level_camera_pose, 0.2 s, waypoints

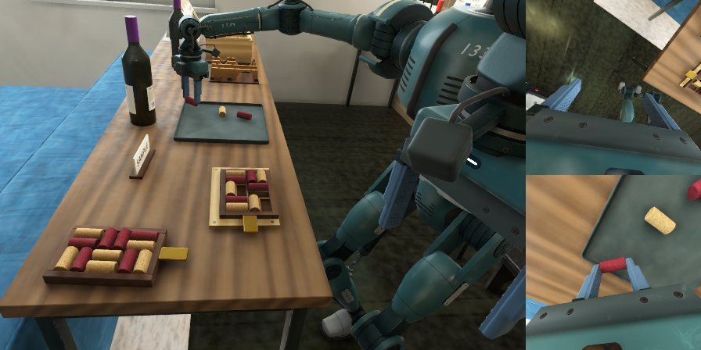R -195 431 1061, -1 100 0, 76 1 -65, 44. L 167 215 205, 0 100 0, -37 0 93, 110. Base. Camera 1302, 4 56 83, 100 -8 0
R451608515499600500576501435044 L542554301500600500463500593110 B500500500

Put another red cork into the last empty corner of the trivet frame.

R455603508500600500584500446040
